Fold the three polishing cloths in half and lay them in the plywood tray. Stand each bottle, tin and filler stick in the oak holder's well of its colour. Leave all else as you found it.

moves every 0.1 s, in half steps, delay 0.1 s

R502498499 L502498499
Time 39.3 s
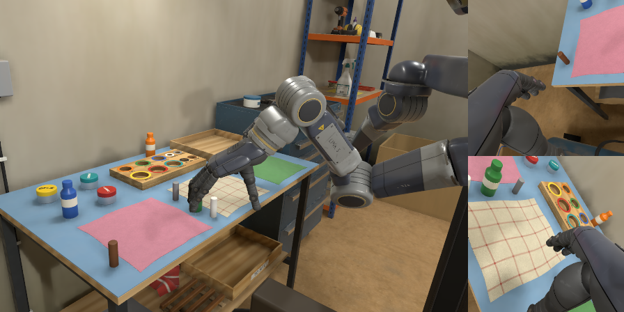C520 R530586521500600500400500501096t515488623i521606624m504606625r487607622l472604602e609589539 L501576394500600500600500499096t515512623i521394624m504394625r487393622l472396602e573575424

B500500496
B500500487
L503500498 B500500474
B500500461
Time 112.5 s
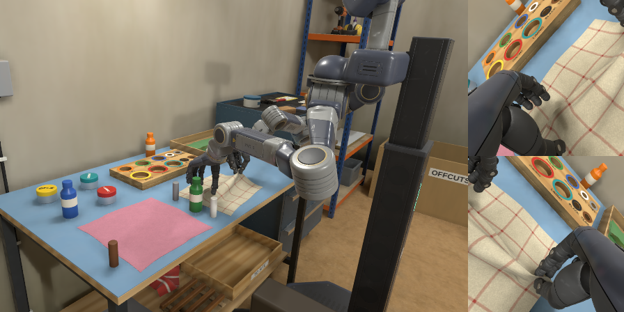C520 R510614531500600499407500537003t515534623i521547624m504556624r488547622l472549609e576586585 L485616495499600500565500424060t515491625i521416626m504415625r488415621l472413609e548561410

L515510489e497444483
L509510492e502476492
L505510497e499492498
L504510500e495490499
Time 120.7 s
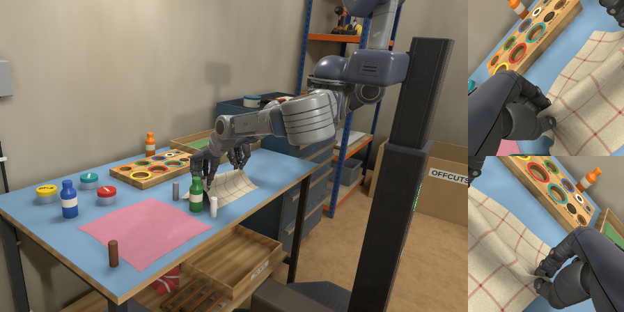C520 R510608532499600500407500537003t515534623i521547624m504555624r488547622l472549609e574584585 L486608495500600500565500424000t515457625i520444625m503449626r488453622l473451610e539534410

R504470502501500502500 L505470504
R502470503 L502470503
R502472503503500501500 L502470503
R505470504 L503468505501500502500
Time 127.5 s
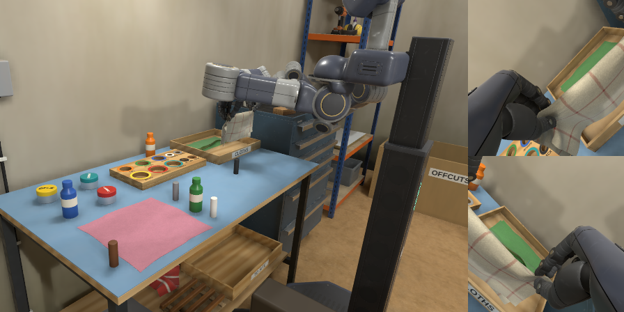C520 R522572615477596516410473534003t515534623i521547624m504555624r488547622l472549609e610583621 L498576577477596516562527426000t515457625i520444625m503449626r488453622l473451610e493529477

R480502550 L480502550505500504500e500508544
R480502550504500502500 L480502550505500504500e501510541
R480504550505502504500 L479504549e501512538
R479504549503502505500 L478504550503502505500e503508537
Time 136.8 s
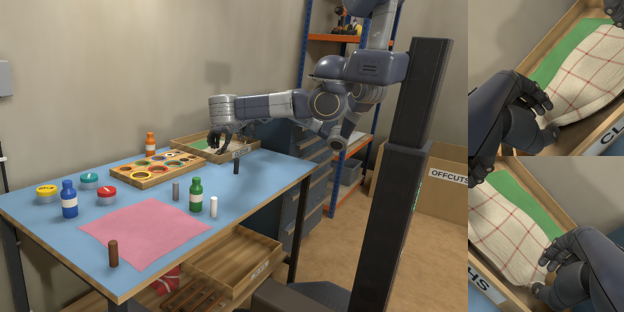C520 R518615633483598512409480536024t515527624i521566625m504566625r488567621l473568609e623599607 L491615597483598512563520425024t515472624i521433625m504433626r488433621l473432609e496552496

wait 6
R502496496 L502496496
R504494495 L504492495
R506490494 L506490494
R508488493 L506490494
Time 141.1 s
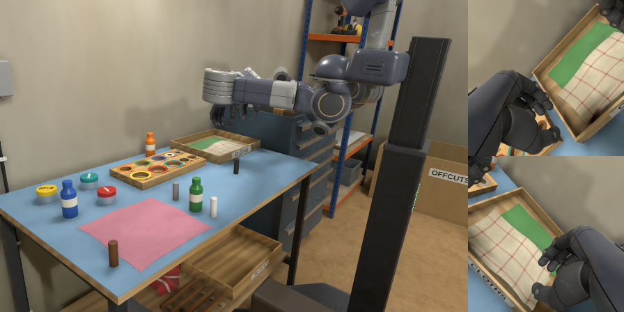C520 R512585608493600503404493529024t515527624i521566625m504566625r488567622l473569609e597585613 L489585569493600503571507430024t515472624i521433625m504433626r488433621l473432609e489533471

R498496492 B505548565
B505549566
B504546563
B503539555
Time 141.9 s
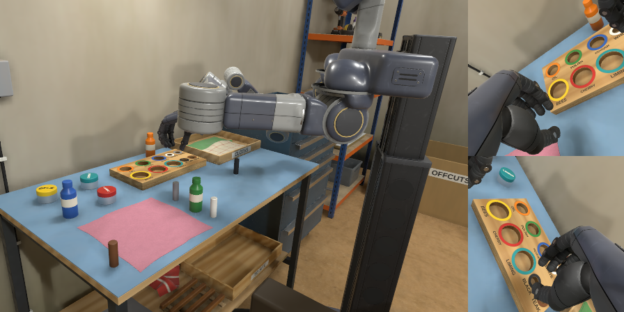C520 R469584547493600502400493500024t515527624i521566625m504566625r488567622l473569609e551585579 L458585504493600502588507453024t515472624i521433625m504433626r488433621l473432609e487533412

hold
hold
hold
hold
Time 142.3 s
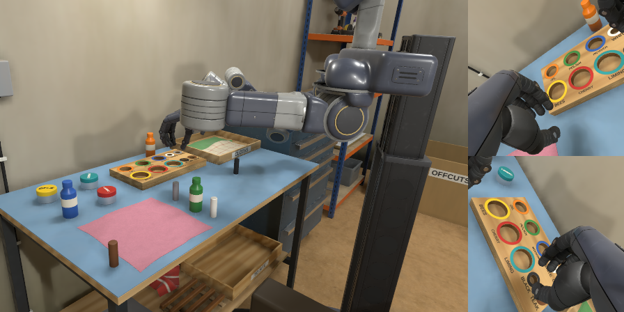C520 R470584550493600502400493500024t515527624i521566625m504566625r488567622l473569609e551585579 L459585506493600501588507453024t515472624i521433625m504433626r488433621l473432609e487533413

hold
hold
hold
hold
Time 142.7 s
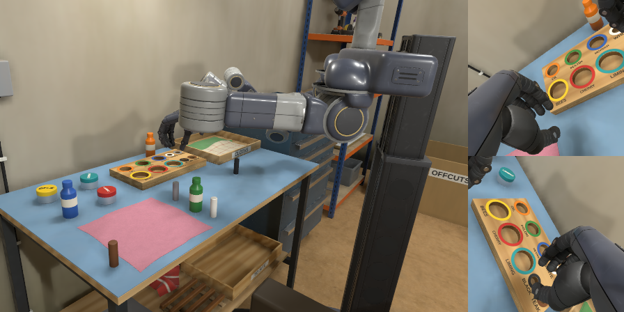C520 R470584549493600502400493500024t515527624i521566625m504566625r488567622l473569609e551585579 L459585506493600502588507453024t515472624i521433625m504433626r488433621l473432609e487533413

R500498493t500496500i500504500m500504500r500504500l500504500 L500498493t500504500i500497500m500497500r500496500l500496500
R500498484500502500500t500488500i500513500m500513500r500512500l500513500 L497498486500502500500t500512500i500488500m500488500r500488500l500487500
R499498473500504500500t500480500i500520500m500517500r500516500l500520500 L493500476500504500500t500520500i500481500m500481500r500483501l500480500
R497498463500504500500t500479500i500521500m500519501r500520500l500517499 L492500466500504500500t500522500i500479500m500479500r500479500l500480498
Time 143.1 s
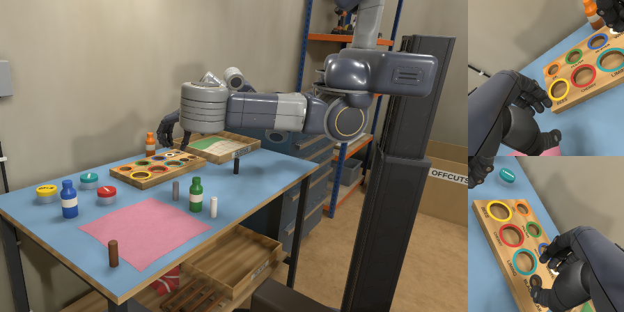C520 R469584546493600502400493501048t515516624i521579626m504578625r488578622l472583610e549585578 L458585503493600501587507452047t515484625i521422625m504422626r488422622l472418610e488534410

R498500448499506498500t500485500m500515500r500515500 L488498454499506498500
R497500437499508498500l500505498 L483498443499508498500e522500441
R493498428499510498500 L481498435501510497500e529498437
R494498421499510498500e451484466 L480500429499510498500
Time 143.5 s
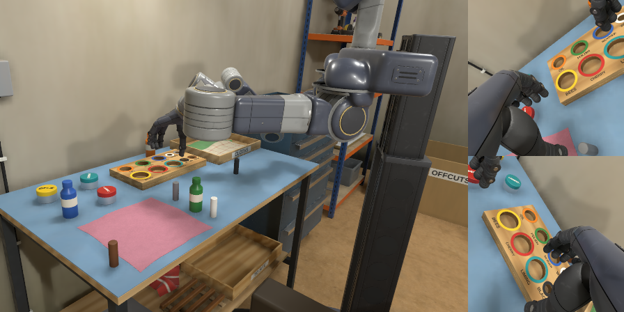C520 R468584533494600501400494507077t515501624i521592626m504593625r488593622l473591608e541583573 L454585491495600502584505447076t515499625i521408625m504408626r488407621l472406607e493534398

R493498419499510498500 L477498428499510498500
R492498422500510500500 L478496430499510498500
R495502422499510498500 L478500430499510498500
R494498421499510498500 L477498428499510498500
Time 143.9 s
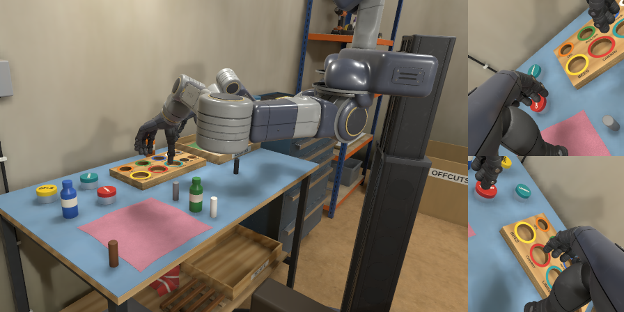C520 R466584515496600501401496515077t515501624i521592626m504593625r488593622l473591608e531579563 L449584475496600501580504440076t515499624i521408625m504408626r488407621l472406607e501535385

R494498421499510498500 L478500430499510498500
R495498422499510498500e462476446 L478498430499510498500e533512465
R493500423499510498500e466474444 L480498429499510498500e531510469
R493500423499510498500e470476436 L480498429499510498500e529514474
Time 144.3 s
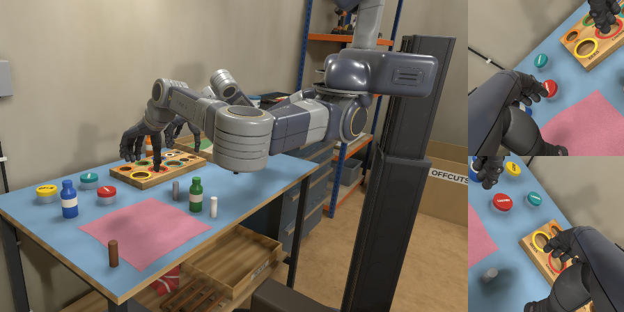C520 R464584497498600501403498523077t515501624i521592626m504593625r488593622l473591608e523574550 L443584459498600501575503434076t515499624i521408625m504408626r488407621l472406607e508538376

R495498422500510500500e474476434 L479498431499510498500e525516479
R495498422500510500500 L479498431499512498500e521518484
R493498423499510498500 L479500431497512499500e515518489
R494498425497510499500 L480498433497510499500e515510489
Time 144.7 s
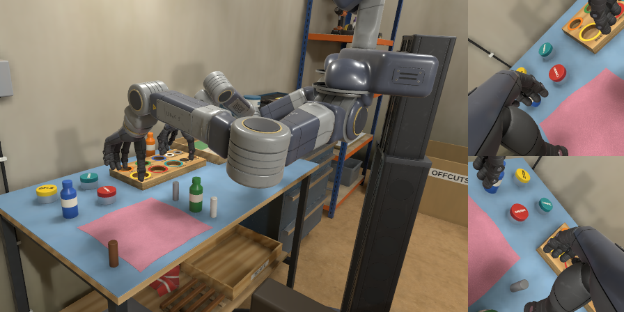C520 R462584480499600501405499531077t515501624i521592626m504593625r488593622l473591608e517568535 L438585443499600501569501428076t515499624i521408625m504408626r488407621l472406607e514542372

R497504435497510499500 L482502441499508498500
R497510446497508499500 L487508450499508498500
R498518460500504500500 L493518463
R502526471500502500500 L495526475498502501500
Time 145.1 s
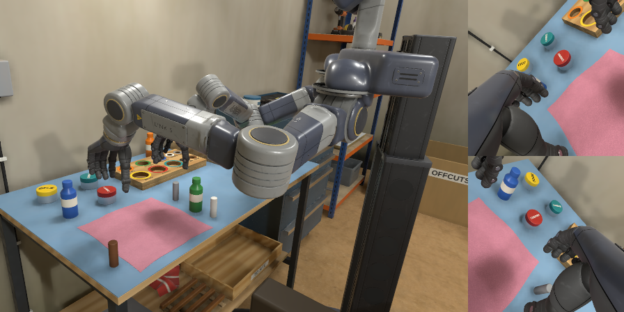C520 R460587467500600501407500536077t515501624i521592626m504593625r488593622l473591608e517566523 L435587431500600500565500424076t515499624i521408625m504408626r488407621l472406607e516545371

R504532484 L501532486
R505536493 L504536491
R506538494 L506538494500500500500e506516499
R506538494 L506536494
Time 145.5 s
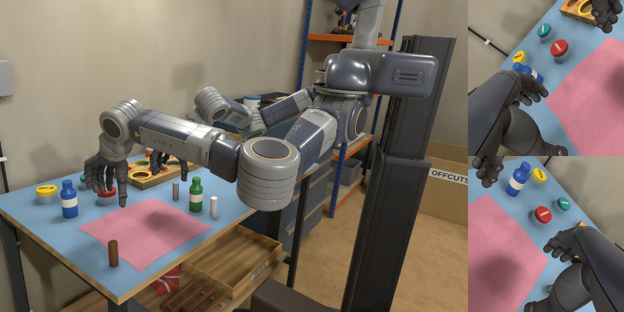C520 R461595464501600500407500537077t515501624i521592626m504593625r488593622l473591608e518569521 L435595428500600500565500424076t515499624i521408625m504408626r488407621l472406607e517550370

R505536493 L506534494
R504534495 L504532495
R503524498 L502524496
R504514500 L502514499
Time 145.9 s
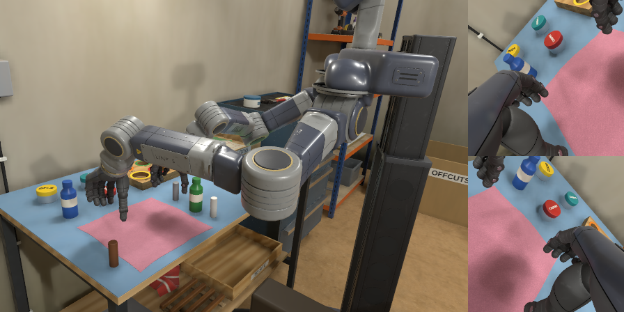C520 R461602462500600500407500537077t515501624i521592626m504593625r488593622l473591608e520572521 L435602427500600500565500424076t515499624i521408625m504408626r488407621l472406607e519554370

L503506501
hold
R501498502
hold
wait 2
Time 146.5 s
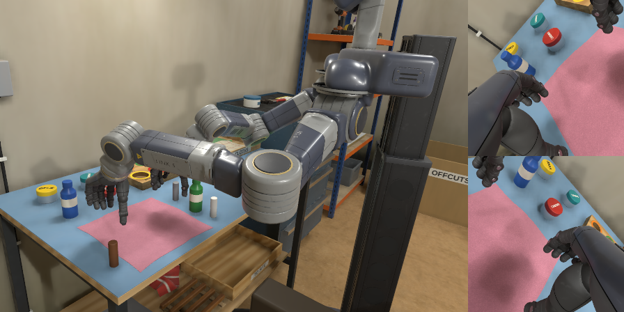C520 R461603462500600500407500537077t515501624i521592626m504593625r488593622l473591608e520573521 L435603427500600500565500424076t515499624i521408625m504408626r488407621l472406607e519554370

R504498502 L504496502
R503498505
R502498503
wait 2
R504502502 L501502502
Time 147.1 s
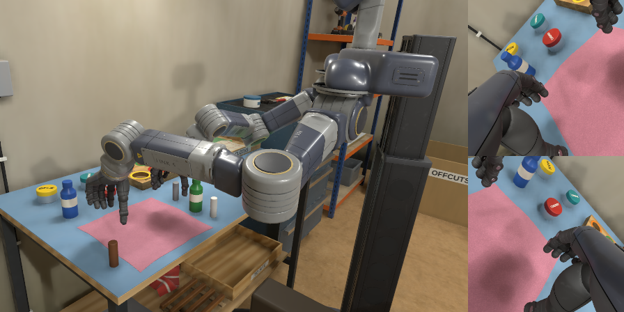C520 R461603463500600500407500537077t515501624i521592626m504593625r488593622l473591608e520573521 L435603427500600500565500424076t515499624i521408625m504408626r488407621l472406607e519554370

R504508502 L502508503
R502518503 L503516505
R502526503 L502524503501502502500
R502532503501500502500e503508505 L502532503e500516504
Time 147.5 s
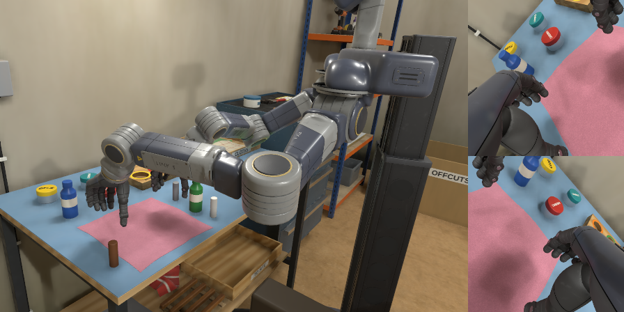C520 R461606463500600500407500537077t515501624i521592626m504593625r488593622l473591608e521575521 L435606427500600500565500424076t515499624i521408625m504408626r488407621l472406607e519557371

R502534503 L503536505
R502536503 L503534505
R502536503 L502534503
R504530502 L502530503
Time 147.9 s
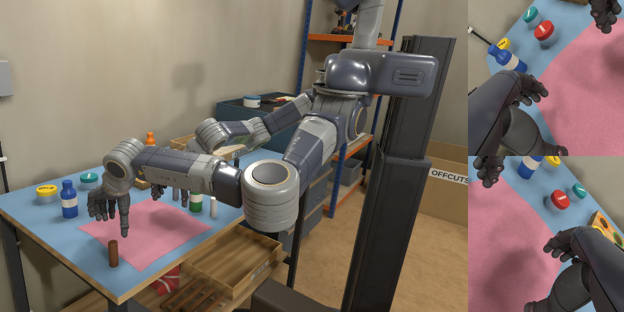C520 R461614463500600501407499537077t515501624i521592626m504593625r488593622l473591608e523577523 L435614428500600501564501424076t515499624i521408625m504408626r488407621l472406607e519561372

R504524502499500503500 L502524503
R504518502 L502516503
R502512503 L504512502
R501508502 L503510501
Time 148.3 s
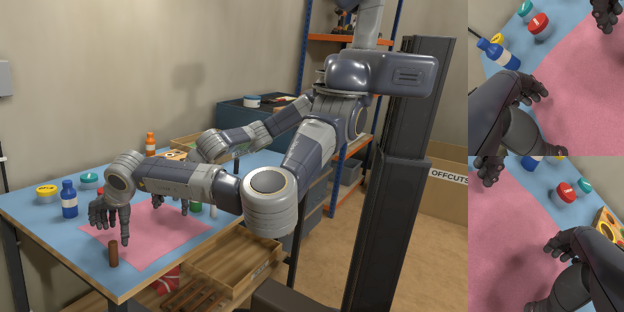C520 R461619464499600501407499537077t515501624i521592626m504593625r488593622l473591608e524579523 L435619429499600501564501424076t515499624i521408625m504408626r488407621l472406607e520563373

R501508502 L502508499
R503510501 L501508502
R503510501 L501508502
R503508501 L503508501
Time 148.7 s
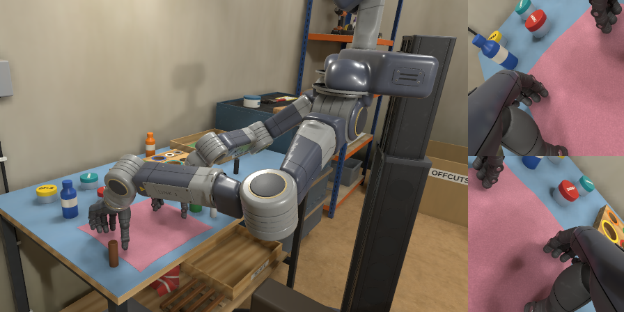C520 R461622464499600501407499537077t515501624i521592626m504593625r488593622l473591608e525580523 L435622428500600501564501424076t515499624i521408625m504408626r488407621l472406607e520565374

R503506501 L503506501
Le498496501
hold
L503502501500500500500
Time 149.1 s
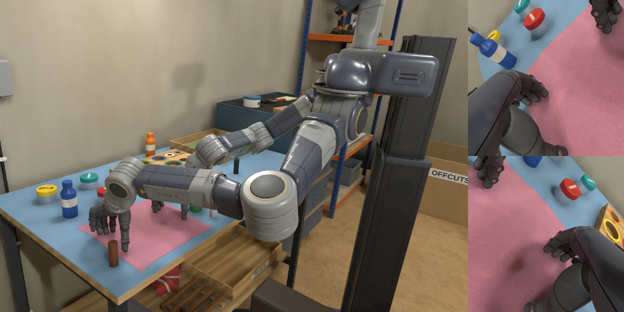C520 R461623463499600500407499537077t515501624i521592626m504593625r488593622l473591608e525580523 L435623428499600501564501424076t515499624i521408625m504408625r488407621l472406607e520564374

hold
Rt500504500i500497500m500496500r500496500l500495501 Lt500496500i500504500m500504500r500505500l500509502
Rt500505500i500496500m500495500 Lt500495500i500505500m500505500l500511502
Ri500496500m500495500r500496500 Li500505500r500505500
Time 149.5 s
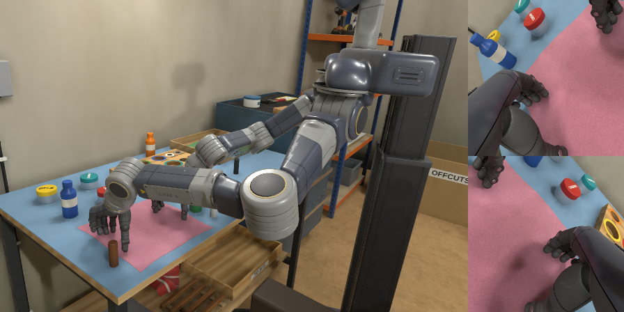C520 R461623463499600500407499537074t515501624i521590626m504591625r488590622l473585610e525580523 L435623428499600501564501424073t515498624i521411625m504409625r488411621l472414609e520564374

Rt500506500i500496500m500495500r500495500l499501499 Lt500495500i500505500m500505500r500505500l500506500
Ri500496500m500495500l499503498 Lt500495500i500505500m500505500r500505500l500505500
Rt501506500i500496500m500495500r500495500l499503498 Lt500494500i500505500r500505500l500505500
Rt501507500i500496500m500495500r500495500l499508498 Lt500494500i500505500m500505500r500505500l500505500
